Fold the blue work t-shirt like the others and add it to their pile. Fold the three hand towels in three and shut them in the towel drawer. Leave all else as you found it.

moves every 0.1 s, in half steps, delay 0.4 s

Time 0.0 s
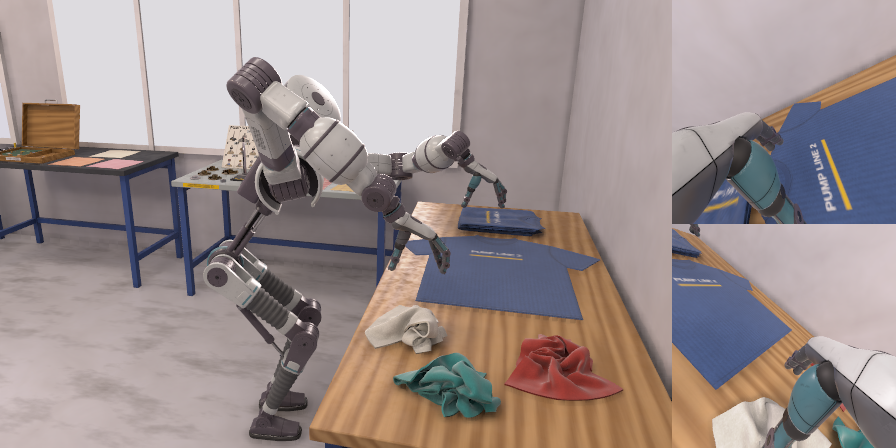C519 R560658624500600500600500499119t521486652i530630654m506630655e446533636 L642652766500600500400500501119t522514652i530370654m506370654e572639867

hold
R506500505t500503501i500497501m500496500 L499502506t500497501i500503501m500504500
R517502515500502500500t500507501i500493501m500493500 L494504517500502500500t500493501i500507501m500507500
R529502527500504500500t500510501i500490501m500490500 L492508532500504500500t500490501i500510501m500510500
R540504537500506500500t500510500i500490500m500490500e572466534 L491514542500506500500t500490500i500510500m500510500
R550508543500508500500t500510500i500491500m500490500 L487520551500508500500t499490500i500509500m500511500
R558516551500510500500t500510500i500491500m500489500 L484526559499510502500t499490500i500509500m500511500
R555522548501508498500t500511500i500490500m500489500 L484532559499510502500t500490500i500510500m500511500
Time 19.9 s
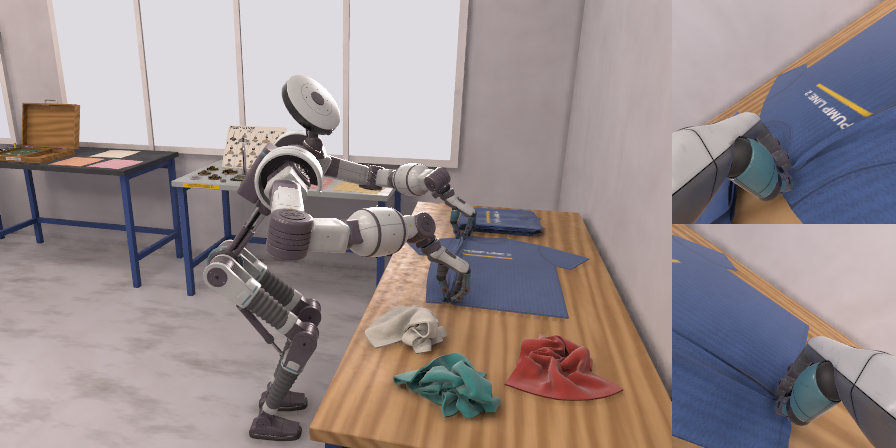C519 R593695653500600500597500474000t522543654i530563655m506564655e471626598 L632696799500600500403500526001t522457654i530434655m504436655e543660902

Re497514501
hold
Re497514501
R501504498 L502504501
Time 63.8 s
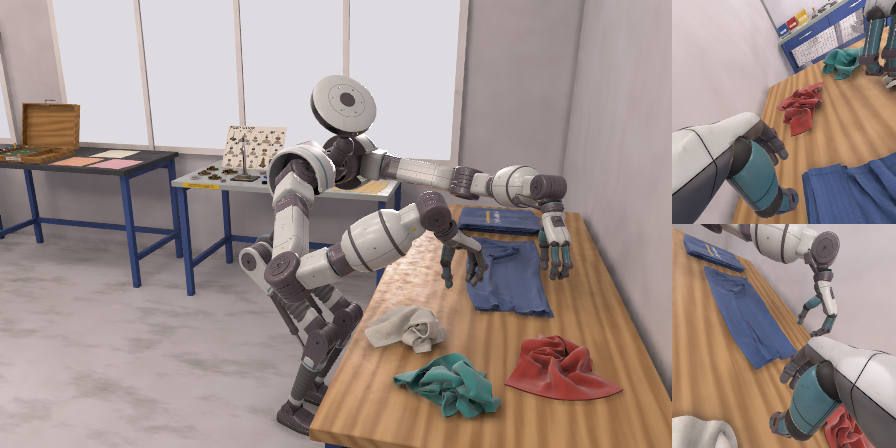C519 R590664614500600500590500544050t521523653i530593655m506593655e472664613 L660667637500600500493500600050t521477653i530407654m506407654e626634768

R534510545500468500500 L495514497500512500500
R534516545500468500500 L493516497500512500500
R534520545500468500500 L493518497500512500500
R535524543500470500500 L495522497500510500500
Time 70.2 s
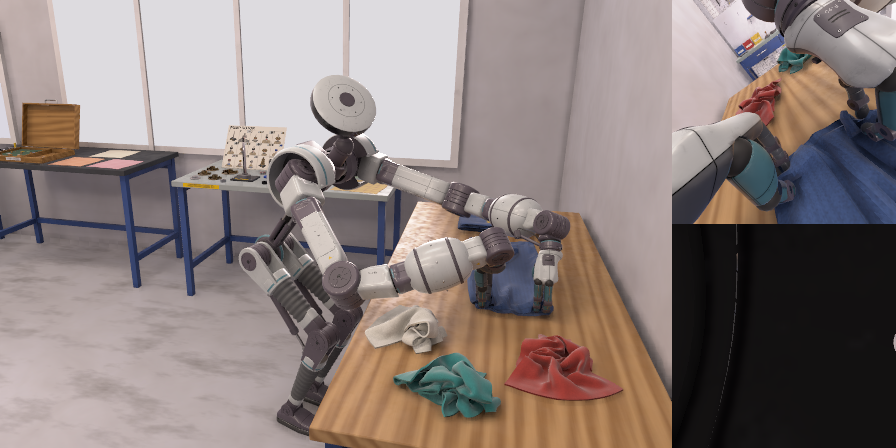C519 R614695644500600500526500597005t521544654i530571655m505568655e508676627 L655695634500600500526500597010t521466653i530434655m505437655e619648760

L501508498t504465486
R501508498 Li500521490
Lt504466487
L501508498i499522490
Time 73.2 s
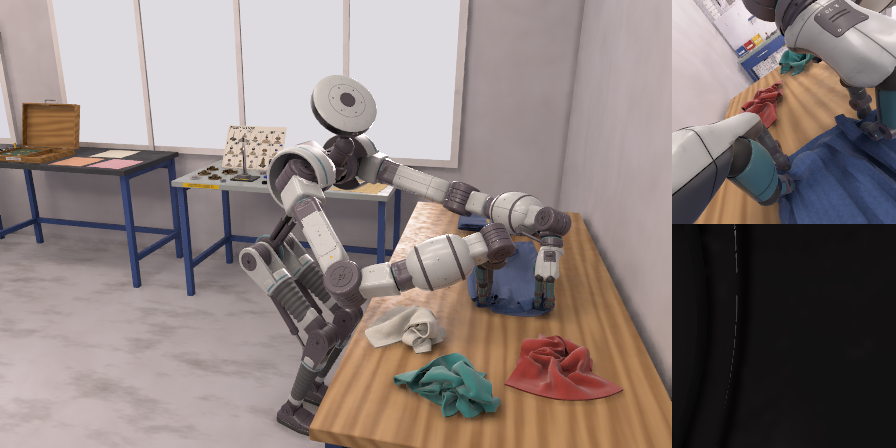C519 R614690645500600500526500597001t521547654i530568655m505568655e510674627 L656690635500600500525500597000t521459653i530439654m504440654e620646761

R499446522e505464485 L504446520
R497446525 L501446522
R497448525 L503450526e516476527
R498448528 L504448529
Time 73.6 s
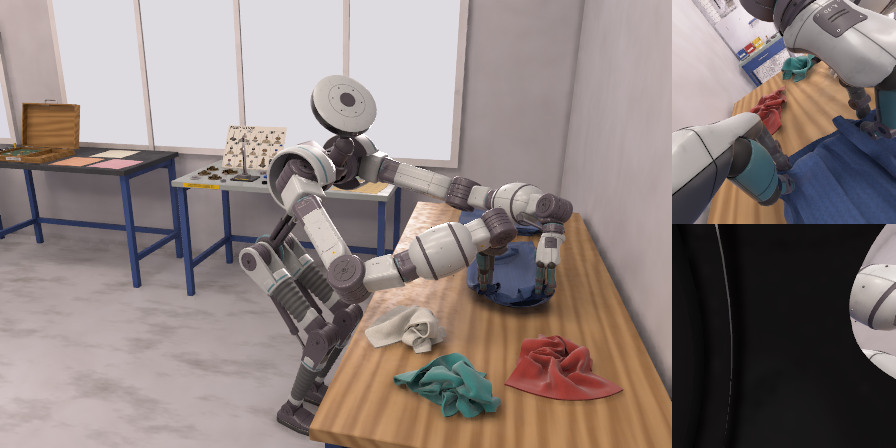C519 R615679648499600499526501597001t521547654i530568655m505568655e512667624 L657680638500600500526500597000t521459653i530439654m504440654e622642764

R496450531e508472493 L503450530
R497452534e502460486 L503454532
R497456534e506468492 L503454532
R499460535e512480499 L506460534
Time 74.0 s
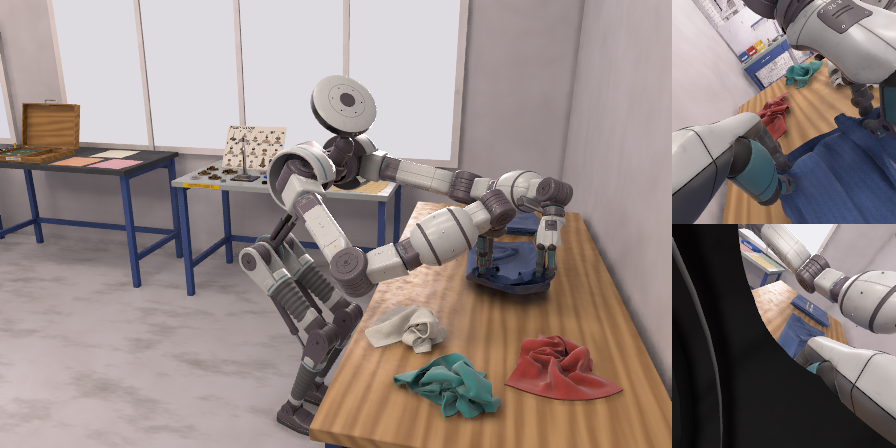C519 R615668654499600499526501597001t521547654i530568655m505568655e514663623 L657668644500600500526500596000t521459653i530439654m504440654e626637770

R501464536 L506464534
R504468535 L507468536
R505468537 L507470536
R506470540 L509470537
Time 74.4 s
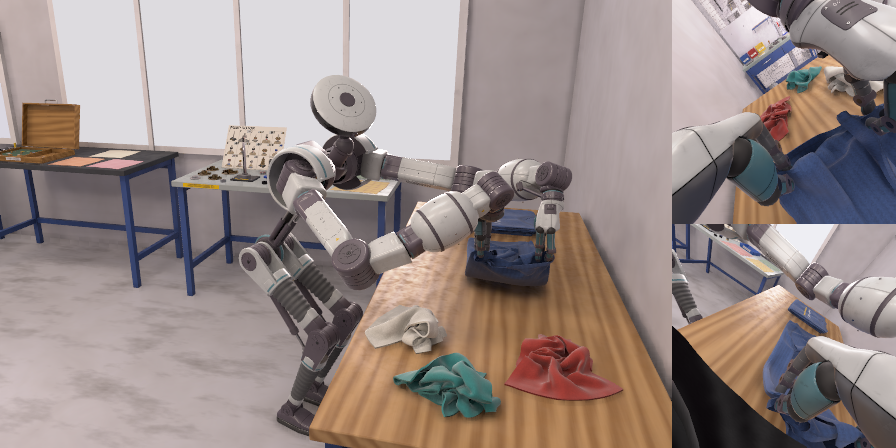C519 R614659660499600499526501597001t521547654i530568655m505568655e515657622 L658659650500600500526500596000t521459653i530439654m504440654e628634774

R506472540 L508470539
R506472540 L509472542
R506472543 L511472543
R507474547 L510472544
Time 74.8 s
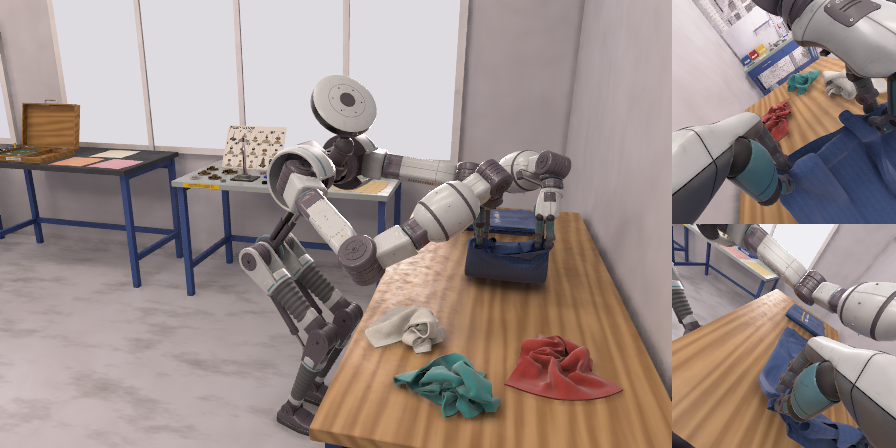C519 R615651670499600499526501597001t521547654i530568655m505568655e521654623 L660651659500600500526500597000t521459653i530439654m504440654e632632782

R508474550 L509474546e509488542
R510476549 L510476549
R509476551 L511476552
R509478553 L513480552
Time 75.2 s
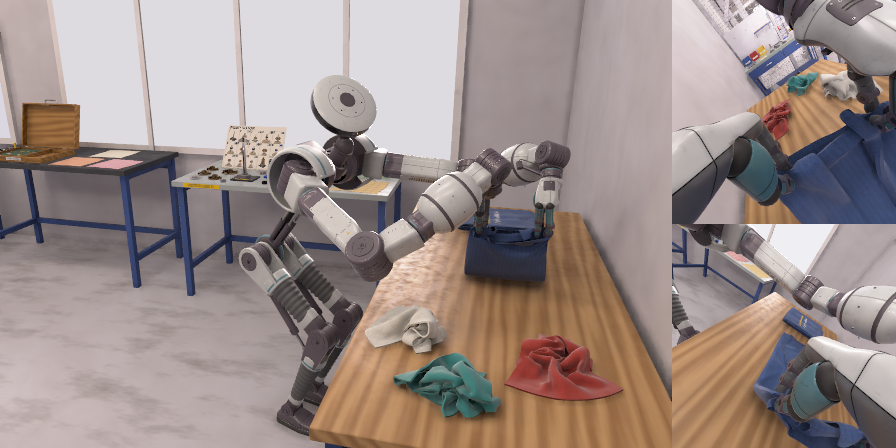C519 R617645679499600500526501597001t521547654i530568655m505568655e527652626 L662645668500600500526500596000t521459653i530439654m504440654e634631790

R510480553 L515482553
R511482556 L514482555
R511484556e529486518 L513484557
R512486559 L513486557
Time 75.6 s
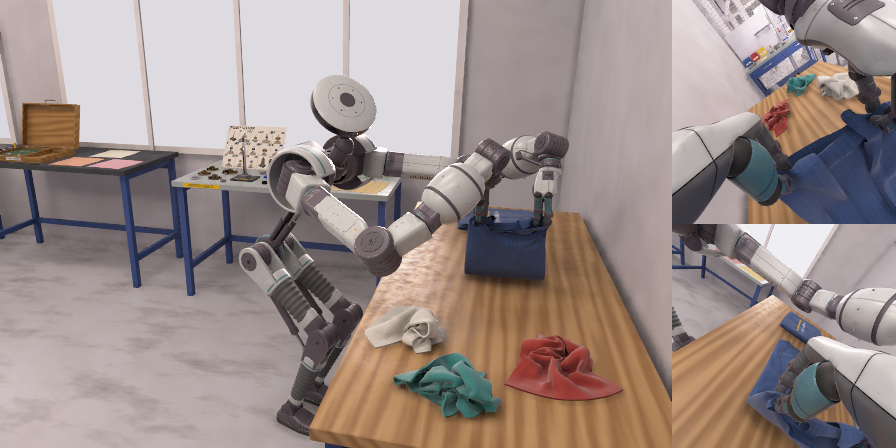C519 R619639690499600500526501597001t521547654i530568655m505568655e533649630 L664640680500600500526500596000t521459653i530439654m504440654e636629799

R512488559 L515488558e503496546
R512490554 L513490552e501494545
R511494543 L510492544
R507496532 L509498533
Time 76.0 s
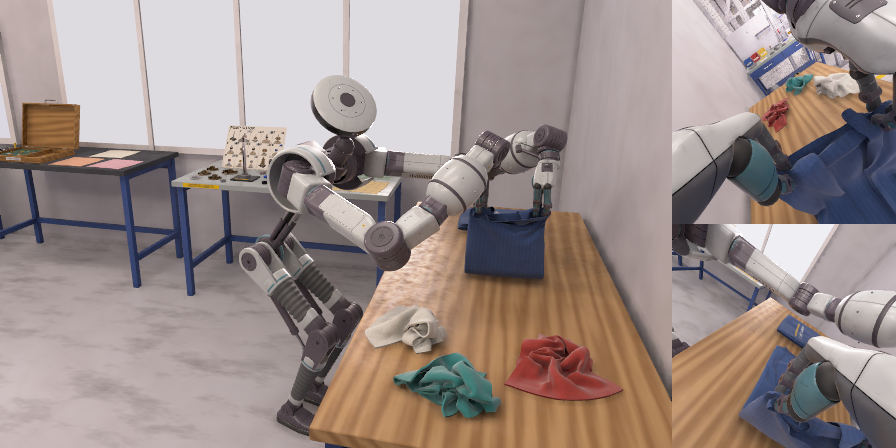C519 R621636703499600500526501597001t521547654i530568655m505568655e540646634 L667636692500600500526500596000t521459653i530439654m504440654e637629809

R505498522 L506500520
R504500511 L504498511
R501500503 L501498503
hold
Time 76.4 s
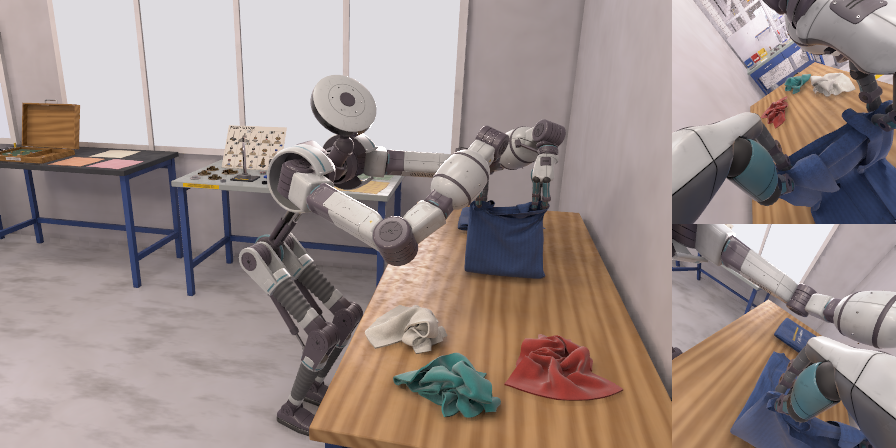C519 R624634713499600499526501597001t521547654i530568655m505568655e546645639 L670635702500600500526500596000t521459653i530439654m504440654e637629817

hold
hold
hold
hold
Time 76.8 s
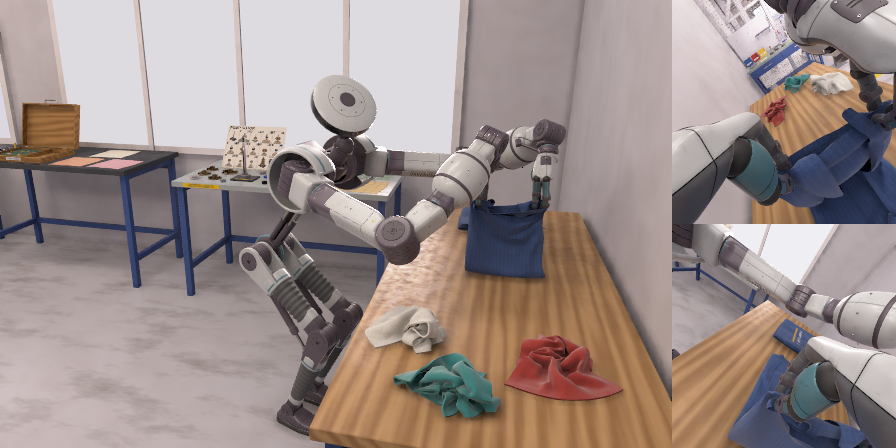C519 R624634714499600500526500597001t521547654i530568655m505568655e547645639 L670634703500600500526500596000t521459653i530439654m504440654e637629818

hold
hold
hold
hold
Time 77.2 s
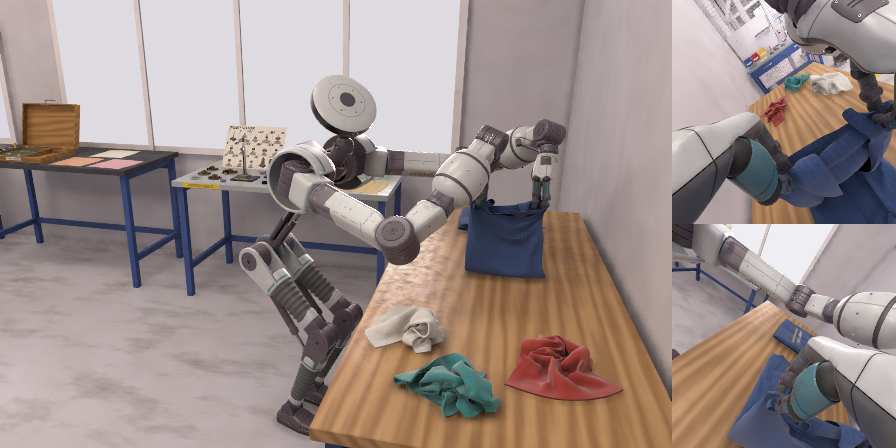C519 R624634714499600500526500597001t521547654i530568655m505568655e547645639 L670634703500600500526500596000t521459653i530439654m504440654e637629818

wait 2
R503502508 L503502508
R503502517 L505502518498500499500
R504504529498500499500 L507504528
R507506536 L510506536497498501500
R509510546497500501500 L513508544
R511512552497500501500 L515512549497500501500
R512514554497500501500 L516514551497500501500e494508550
R513516552 L515516553497500501500e494512546
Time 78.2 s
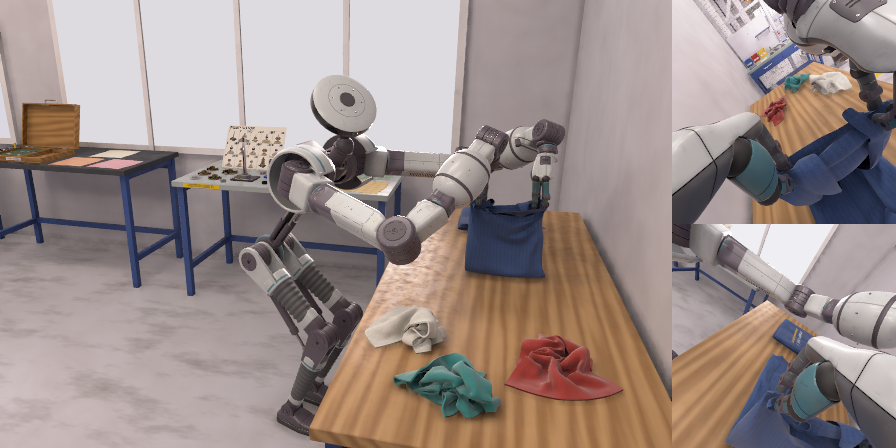C519 R625635719500600499526501597001t521547654i530568655m505568655e549645642 L672635707500600499526501597000t521459653i530439654m504440654e637630823

R511516552498500499500 L514516551497500501500e493512543
R512518550496500498500 L515518549496500503500
R512520550 L515518549
R512520550497500501500 L512520550497500501500
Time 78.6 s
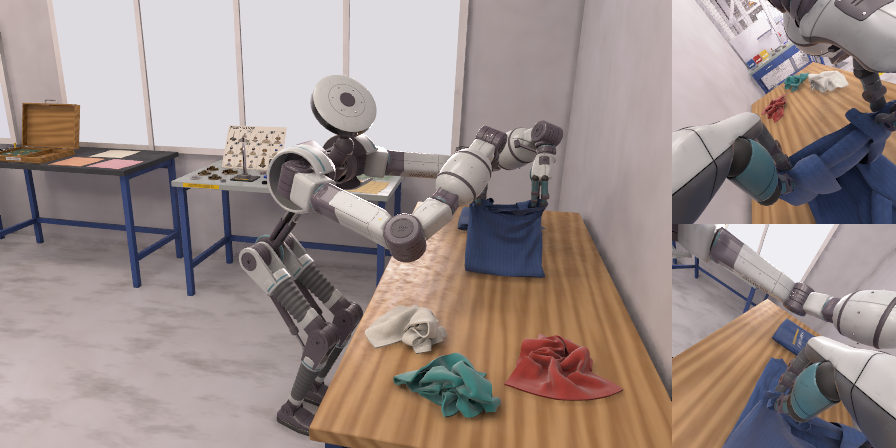C519 R628638730499600497526503597001t521547654i530568655m505568655e555646648 L675638718500600497525503597000t521459653i530439654m504440654e636633833

R512524550497500501500 L511522547497500501500
R511524547496500500500 L513524548497500501500
R511528547496500500500e519498526 L513528548497500501500
R511530547496500500500 L511530547495500502500
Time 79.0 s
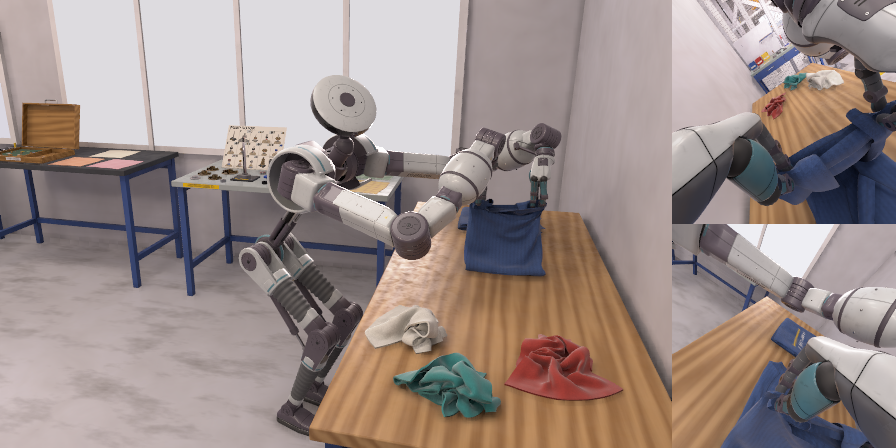C519 R631642741499600495526505597001t521547654i530568655m505568655e560646655 L678642729499600495526505597000t521459653i530439654m504440654e634637842

R511530547 L511532547
R512532545497500501500 L514534546497500501500
R511536543496500500500 L513536544497500501500e484512539
R511538543496500500500 L511538543497500501500e484508539
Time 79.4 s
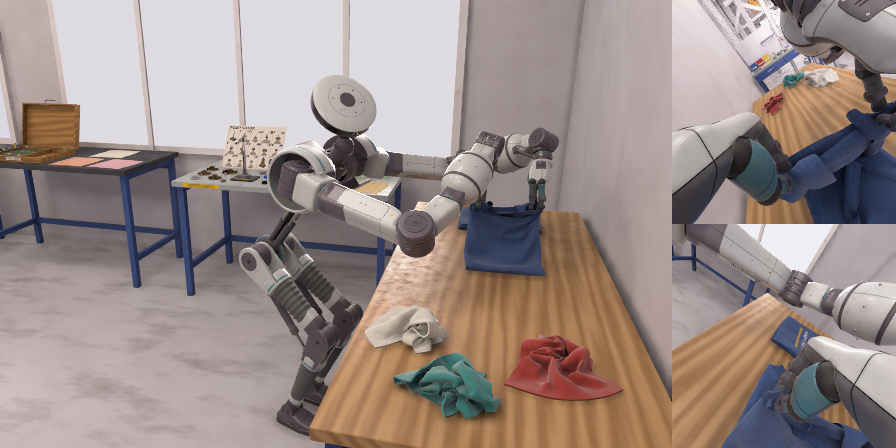C519 R633647750498600492526508596001t521547654i530568655m505568655e563646659 L680647738498600492526508596000t521459653i530439654m504440654e632639849

R509536542497500501500 L509536542496500500500
R508536539497500501500 L510538540495500502500
R509538537496500500500 L509538537495500502500
R510540536496500500500 L510540536
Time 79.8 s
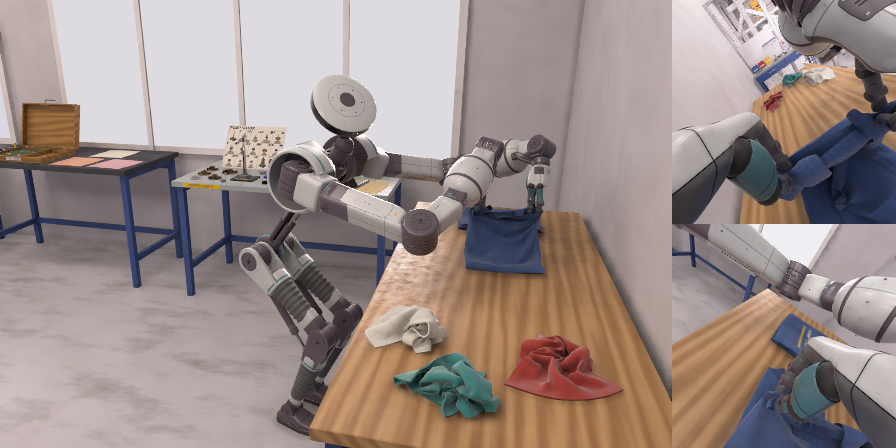C519 R636654759497599489526511596001t521547654i530568655m505568655e567648666 L683654748497599489525511596000t521459653i530439654m504440654e628643857

R509542533496500500500 L509542533495500502500
R507544532494500499500 L509542533495500502500
R509544533494500499500e510504525 L509546533495500502500
R507544532495500502500e510488516 L507546532495500502500
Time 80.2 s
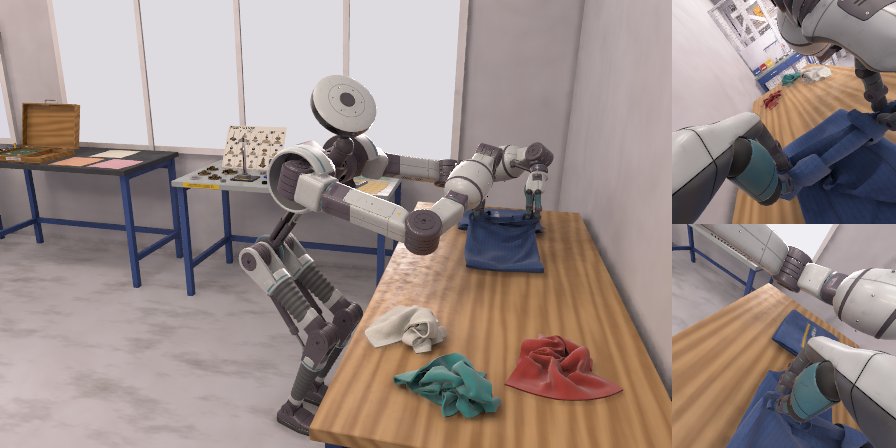C519 R638663768496599486525515596001t521547654i530568654m505568655e570650673 L685662756496599486525515596000t521459653i530439654m504440654e624647865

R507542528495500502500e509476509 L507546528496500500500
R506540525496500500500e509470504 L507540523496500500500
R504538520496500500500e510468502 L505538522496500500500
R506534516i499478490e508468502 L504534520496500500500
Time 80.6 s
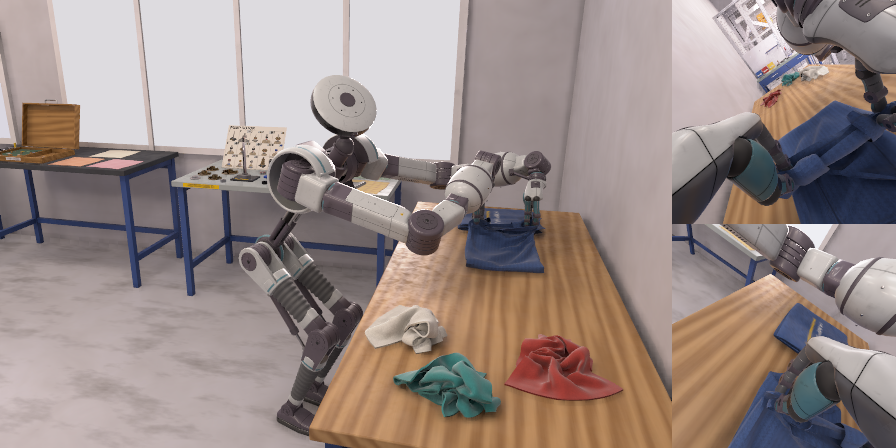C519 R640674776495598481525519595001t521547654i530568654m505568655e573651680 L687673764495598481525520595000t521459653i530439654m504440654e620652871

R504530515497500501500e506466501 L504530515497500501500
R503526512e506466501 L503526512497500501500
R502522510e507474503 L502526510
R501518507500500500500e504482502 L503520508
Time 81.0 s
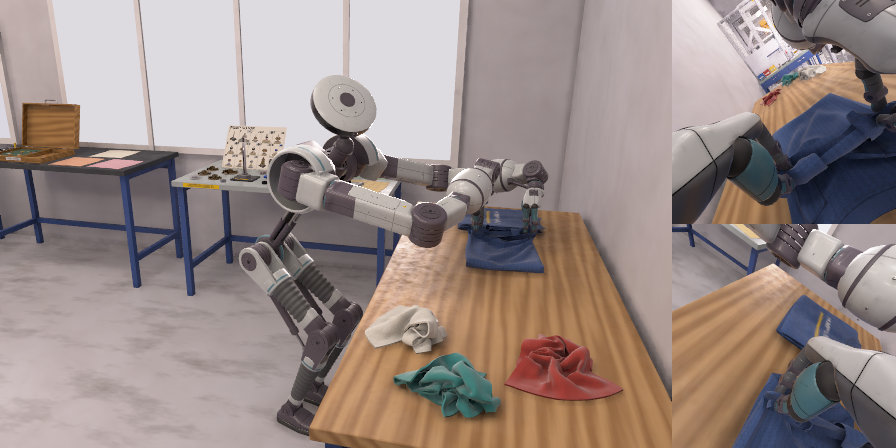C519 R641681781494597477525523594001t521547654i530568654m505568655e575646681 L688681769495597478525523594000t521459653i530439654m504440654e618654874

R502514505e504484502 L502514505499500502500
R501510503498502499500e504484502 L500510504
R501506503e502490501
R499502502500500500500
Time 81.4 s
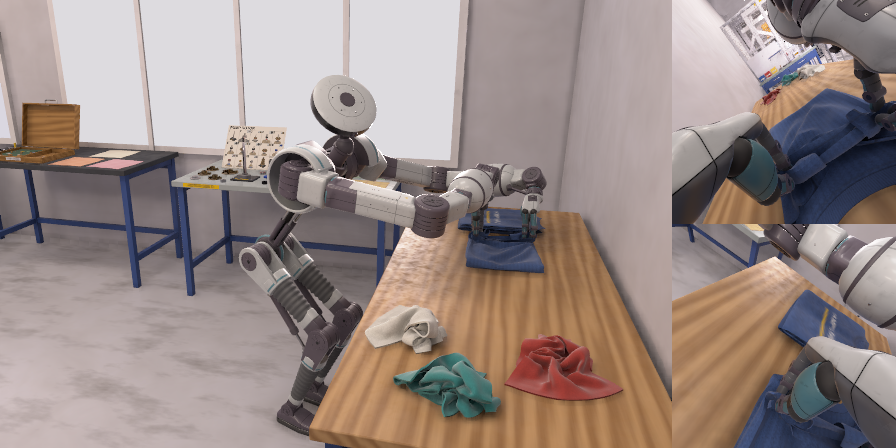C519 R642688784494597476525525594001t520547654i527568654m505568655e577638682 L689688772494597476525525594000t521459653i530439654m504440654e616656876

R500500500
hold
hold
hold
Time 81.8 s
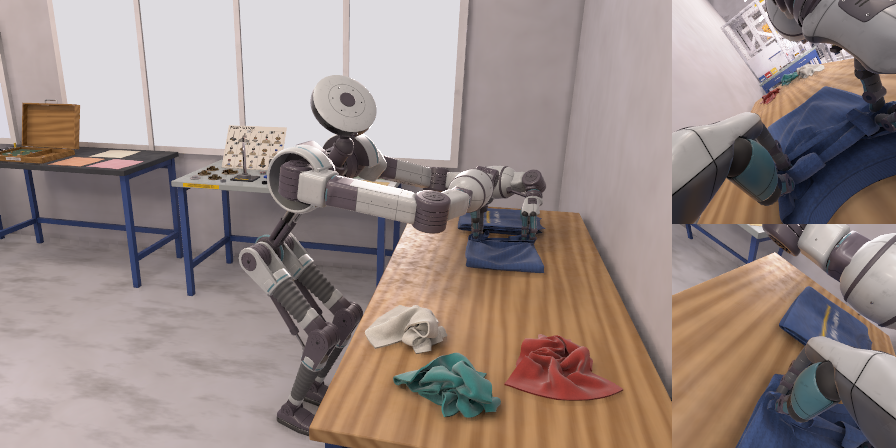C519 R642690784494597475525526593001t520547654i527568654m505568655e577635682 L689689773493597475525526593000t521459653i530439654m504440654e616657876

Rt506537483m502487493 L502500501498500499500t504466487m503510495
Rt504523490i502489495m501496496 Lt503478492i499511495m502501498
Rt502497498i502509500m500513499 Lt501501499i500485502m502481502
Rt501477500i502522501m499520500 Lt500518501i500470501m500471502
Rt501473500i501523500m500518500 Lt500522501i500471500m501471501
Ri501517500m500514500 Lt500517500i500481498m501483499
